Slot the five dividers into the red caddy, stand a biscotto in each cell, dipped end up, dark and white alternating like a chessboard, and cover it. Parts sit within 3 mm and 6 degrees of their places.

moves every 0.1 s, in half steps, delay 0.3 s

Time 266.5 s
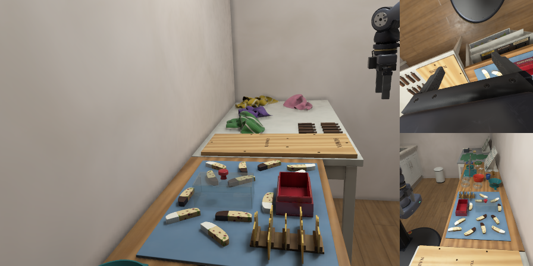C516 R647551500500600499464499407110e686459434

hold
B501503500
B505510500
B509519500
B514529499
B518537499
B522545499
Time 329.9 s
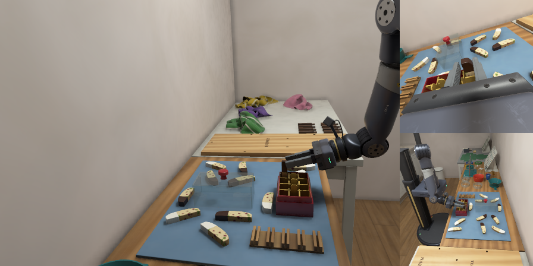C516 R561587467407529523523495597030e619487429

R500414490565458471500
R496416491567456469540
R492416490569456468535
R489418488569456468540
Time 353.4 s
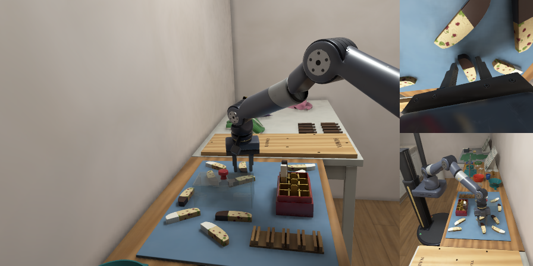C516 R533611506502596527400500508042e577514431

hold
R502498498500500500482
hold
hold
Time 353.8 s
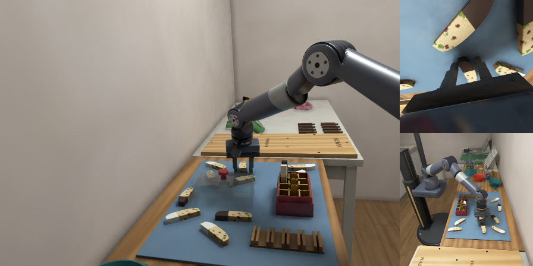C516 R533613506502596527400500508042e576515431

hold
hold
hold
hold
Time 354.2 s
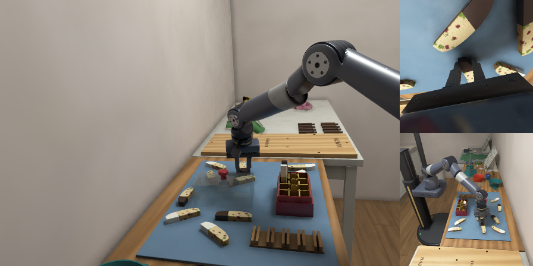C516 R533613506503596527400500508026e576515431

R502496500
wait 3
R502492498
R502484498498502502500
R503470493494508510500
R504456489487516517500
R505438478481524527500
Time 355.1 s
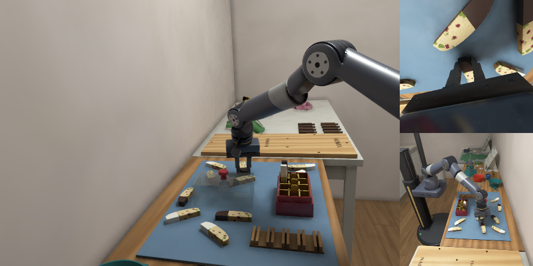C516 R533612506502596527400500508026e577514431

R507424468475532534500
R510416455470538540500
R512416444469540544500
R517416437467542546500
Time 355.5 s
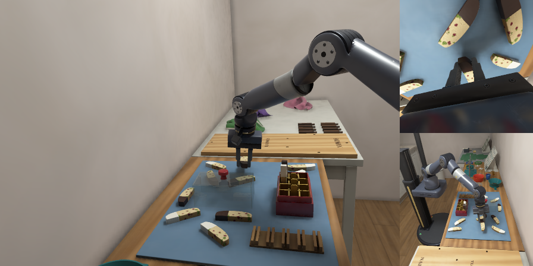C516 R533603504493598519403489520026e581508430

R519418430466544549500
R522426425466544549500
R524432425467542546500
R528436422465542547500
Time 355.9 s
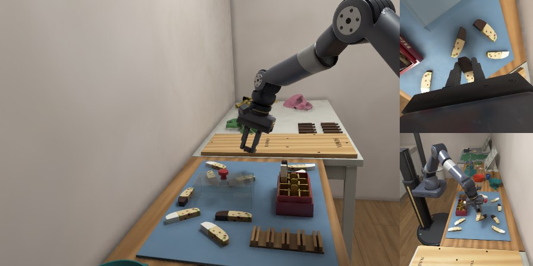C516 R536583491461592502425467557026e597487423

R529440418465542547500
R530448415465542547500
R532458415465542547500
R531476419465542547500
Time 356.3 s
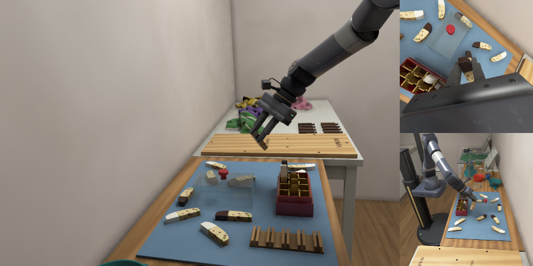C516 R541568474431572499461464585026e609474410

R528492426467540544500
R526506441472536539500
R524514460476532532500
R518518480484524522500
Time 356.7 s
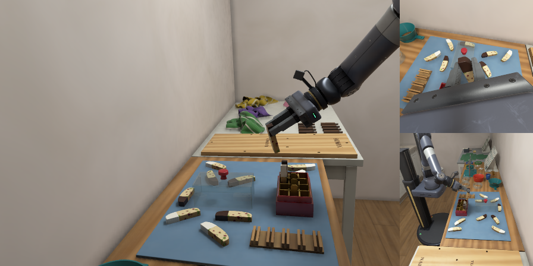C516 R548561457412546510501481598026e616467401

R510516492491514514500
R505510497495508507500
hold
hold
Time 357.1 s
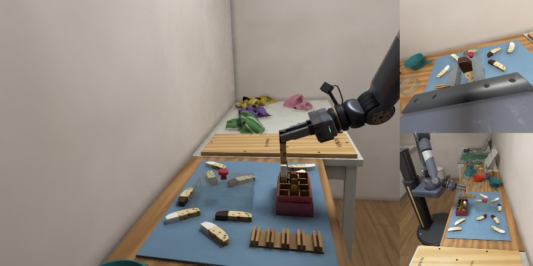C516 R553564449407529524525498597026e616469405

hold
hold
hold
R498500500
hold
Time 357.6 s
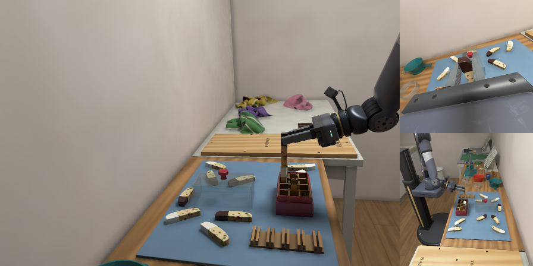C516 R553565449407527526527500596026e616469405

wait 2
R502502500
R502504500
R500516500
R500530500
R500540502
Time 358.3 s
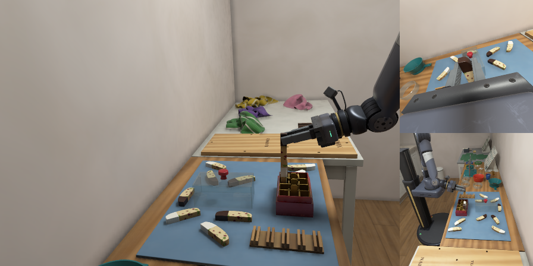C516 R553565449407527526527500596026e615470406

R502548502
R502550500500498500500
R500552498
R500554500
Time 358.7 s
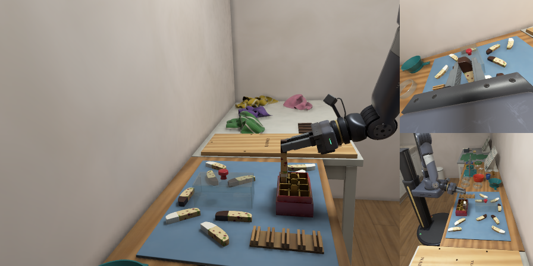C516 R553571449407527526527500596026e614473412

R500556500
R500550500
R500538498
R502524498
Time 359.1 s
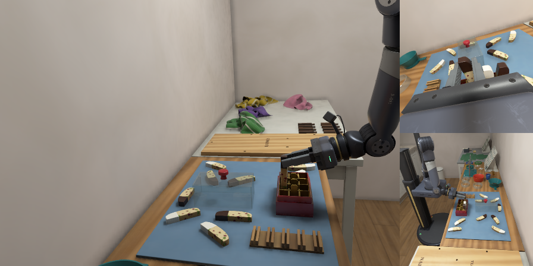C516 R553584449407527525526500597026e610486426

R502514500
R500506500
hold
hold
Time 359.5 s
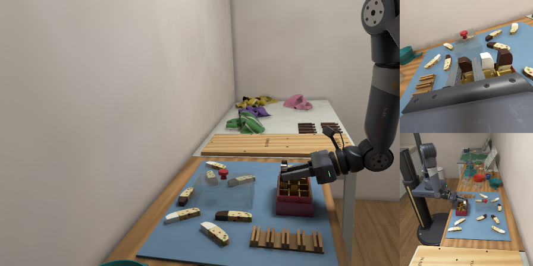C516 R553592449407527525526500597026e609491431

hold
R502498500500500500504
hold
hold
R500500498
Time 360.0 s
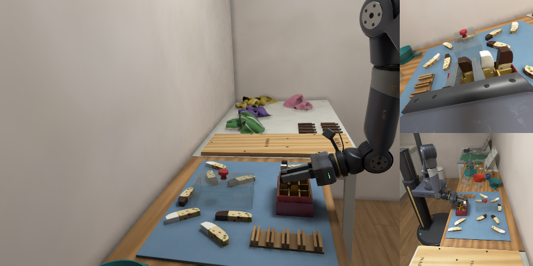C516 R553592449407527525526500597026e608492432

hold
hold
hold
R506494499
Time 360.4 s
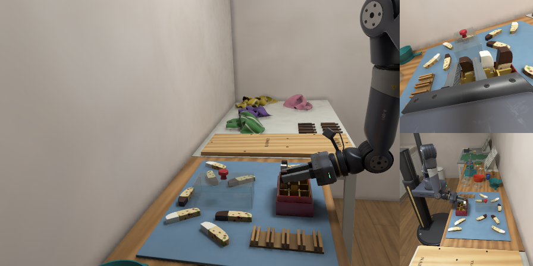C516 R553592449407527525526500597030e608492432

R510490498
R513482495504498499500
R513472493510494500500
R508460488522484499500
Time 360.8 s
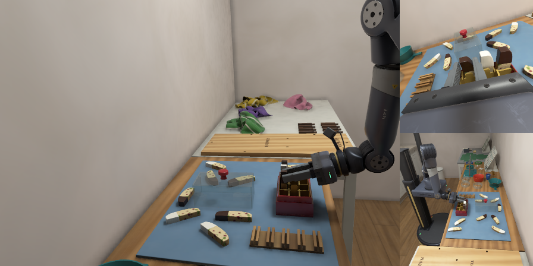C516 R554591449407527525526500596030e609491431

R496454484534476496500
R482450482548466495500
R468450476561458497505
R459456472567452499500
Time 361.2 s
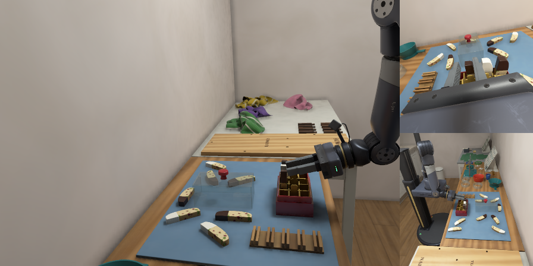C516 R556585447406526521518488598030e613486428

R454462469567450499506
R453470465568448501500
R452478462566446503503
R452484460565446506500
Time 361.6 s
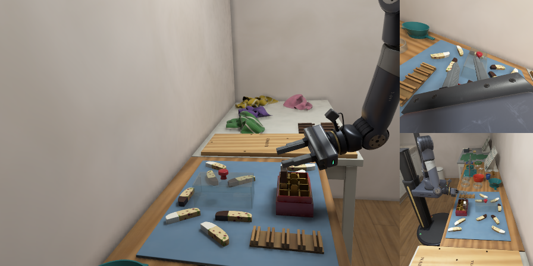C516 R548575442403523500487445583039e612480421

R456490461563446508500
R458498460564444510500
R460502460562442513500
R463506461560442513500
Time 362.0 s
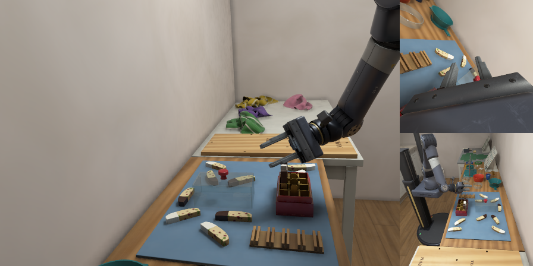C516 R538570434407527474465413536042e607478416

R465512465559442515500
R468516466557440518500
R471520470554440521500
R471520474554438521500
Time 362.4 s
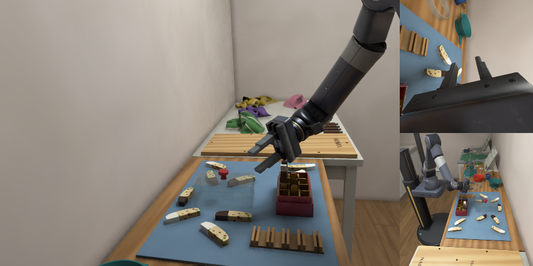C516 R528572424424538448474408470042e597480414

R472524476552436521500
R475526479548436524500
R474528483548434524500
R475528487547432524500
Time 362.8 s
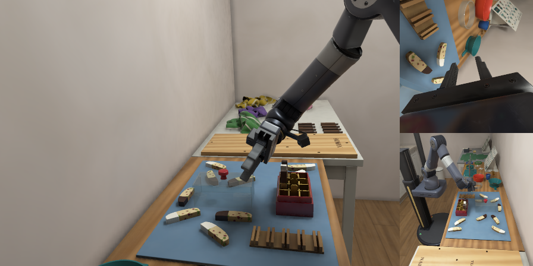C516 R522576419442550436506424435042e591482413

R475530491542432523500
R474532496540430524500
R471532498540428524500
R469532501538428524500
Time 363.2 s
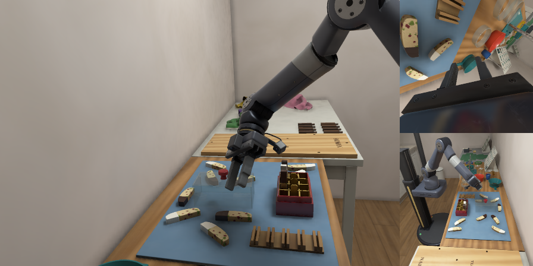C516 R516583416468567433560459431042e580488411

R470532505536428523500
R469532509535424519500
R468532513533424517500
R469534515530424516500
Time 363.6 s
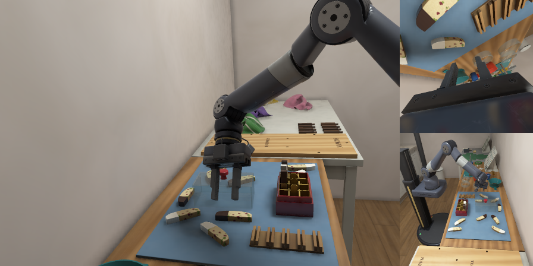C516 R509591416490582443594489467042e570494408

R471532517527424512500
R475528516525432509500
R481522517520444506500
R489514513513460503500
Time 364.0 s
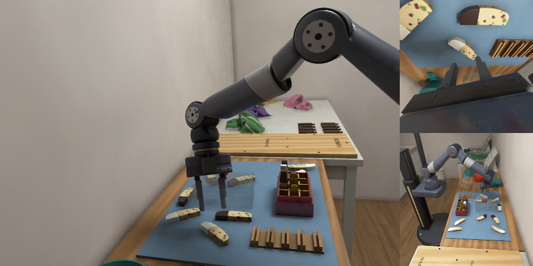C516 R502598419508592463597501524042e560502404

R494508508507476503500
R498504502504488501500
hold
hold
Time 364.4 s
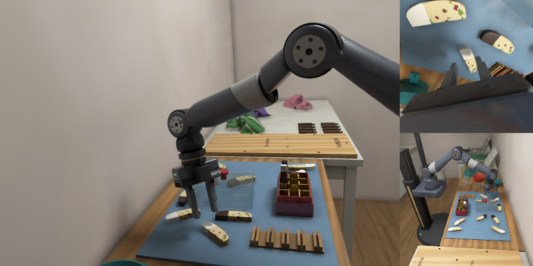C516 R499602422515596476585500552042e557506402

hold
hold
hold
R504498501
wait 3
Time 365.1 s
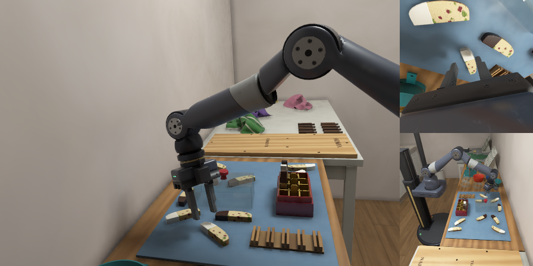C516 R498602422515596477584499555042e556506401

R504506499
R506512499498500500500
R506520499
R508526500
R506530499500498500500
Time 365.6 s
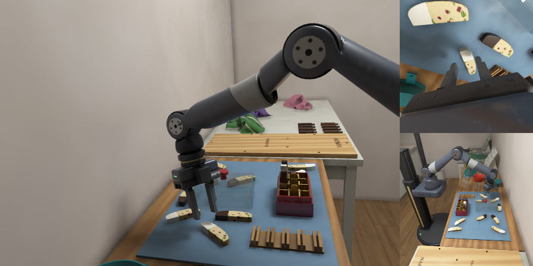C516 R499603422515596477584500555042e556506401

R504528499
R502522500
R502514500
hold
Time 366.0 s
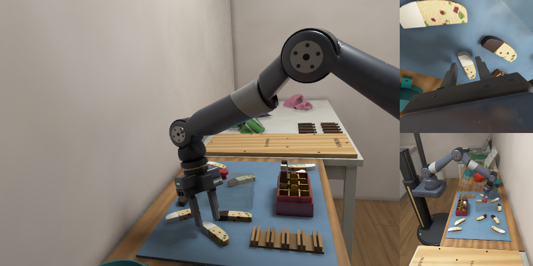C516 R500609422516596477583500555042e555510402

R502502500
R502498500500500500482
hold
hold
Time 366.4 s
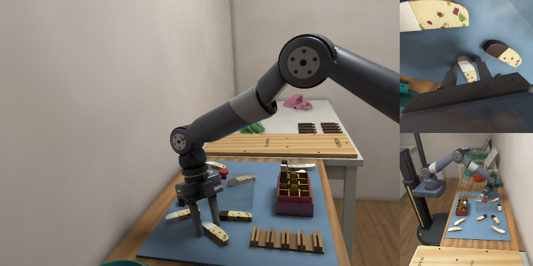C516 R500612422515596477583500555042e554511402

hold
hold
hold
R502494500500502500500
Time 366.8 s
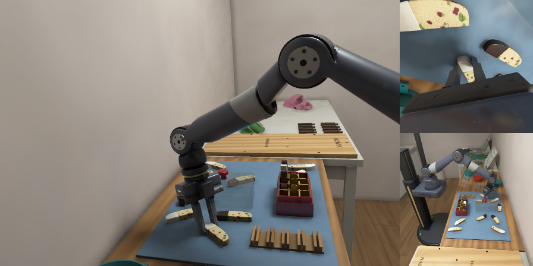C516 R500612422516596477583500555026e554511402

R502490500498506500500
R507482494496518501500
R512476489492532500500
R515470484485548497500
R520468481480562494500
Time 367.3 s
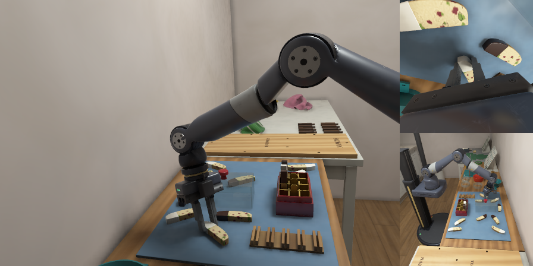C516 R500611422515596475585500552026e556509403

R524466480477572489500
R524464478472580486500
R522464481470580484500
R523462483469580482500
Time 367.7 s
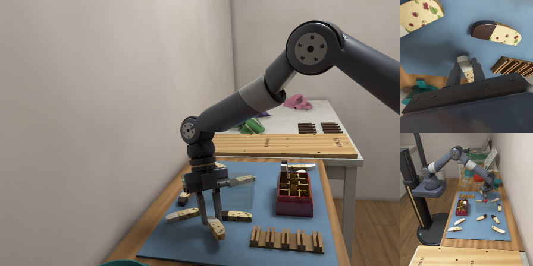C516 R504605418505592460599501514026e562502405

R521460485467578479500
R518458490464578477500
R517458494462576478500
R518458496462574476500
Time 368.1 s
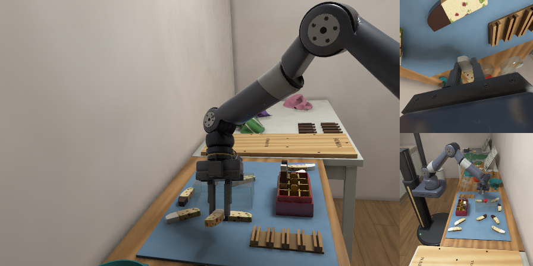C516 R508598414489583445592488463026e568496408

R516458500457572475500
R515460503456570477500
R516460509453570476500
R519460510452568476500
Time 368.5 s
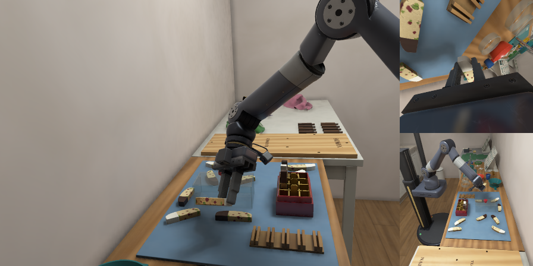C516 R511589413467570436553458426026e576489410

R520460514448568477500
R520460518448566477500
R521462522446564479500
R524464523443562482500
